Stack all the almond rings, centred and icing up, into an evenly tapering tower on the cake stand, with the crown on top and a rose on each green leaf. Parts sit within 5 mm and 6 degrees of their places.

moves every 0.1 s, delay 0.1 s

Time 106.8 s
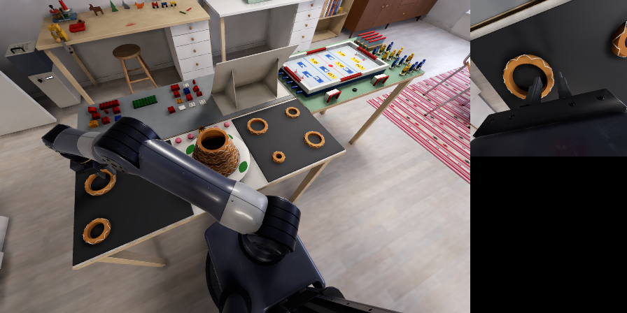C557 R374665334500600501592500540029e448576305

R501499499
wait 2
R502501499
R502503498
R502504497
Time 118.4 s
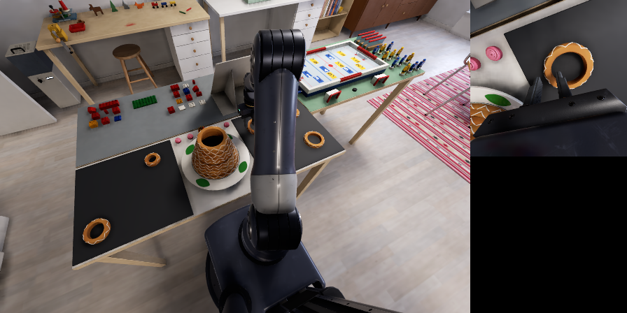C557 R519665402500600500592500540030e522550339

R500505499
R501505499
R501505499
R500505499
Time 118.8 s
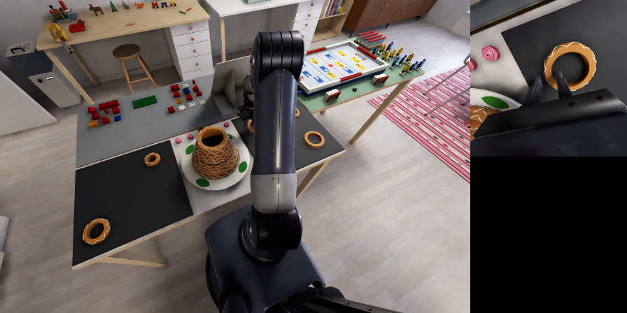C557 R519668401500600500592500540030e522551340

R500505500
R500505500
R501505499
R501504499
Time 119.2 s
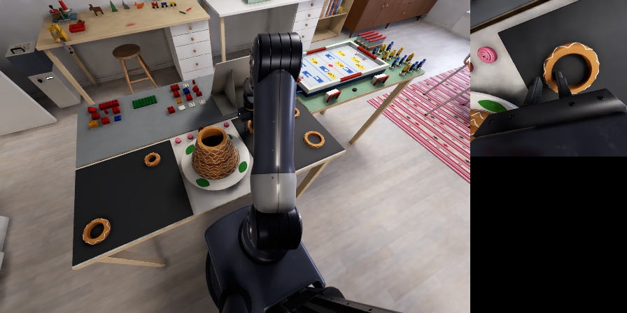C557 R519670402500600500592500540030e521552341

hold
hold
R500499499500500499497
hold
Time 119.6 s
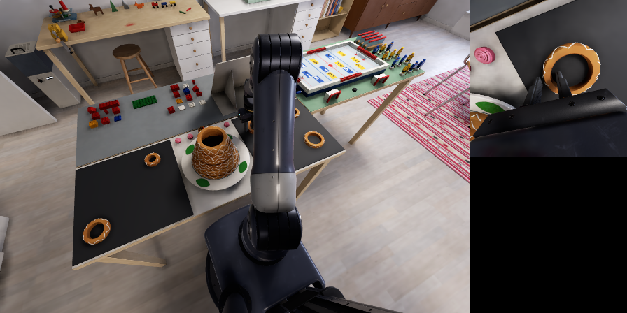C557 R519671402500600500592500540030e522553342

R500499500500500500497
hold
R500500499501500500497
hold
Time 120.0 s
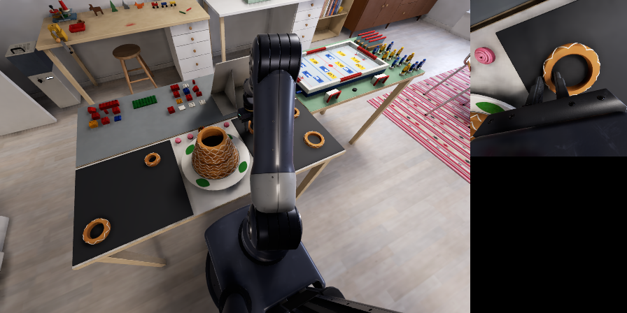C557 R519671402500600500592500540021e521553342

R500499499500500500497
hold
R501500499500500500497
hold
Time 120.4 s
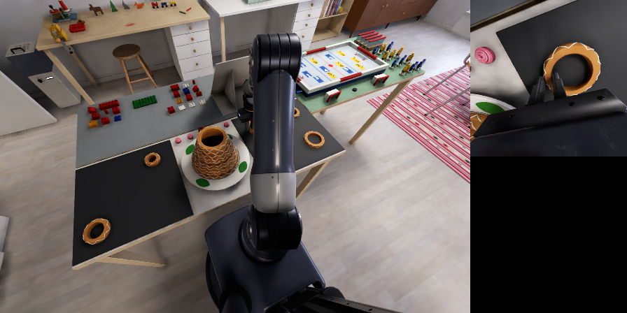C557 R519671402500600500592500540016e521552341

R500499499500500500497
hold
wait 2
R501492500
R501484500
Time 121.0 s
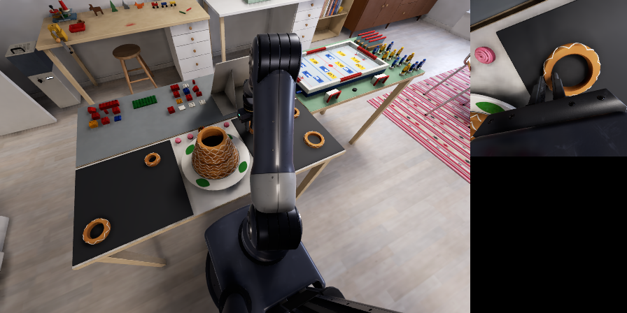C557 R519671401500600500592500540016e521552341

R500479499
R500478499
R500479499
R500483499500500501500
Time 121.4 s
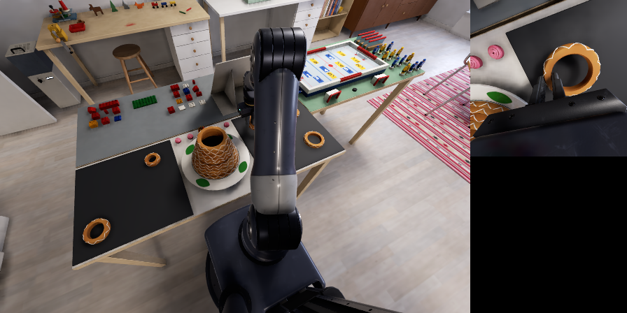C557 R519662402500600500592500540016e521549338

R500490499
hold
hold
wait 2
R496492495
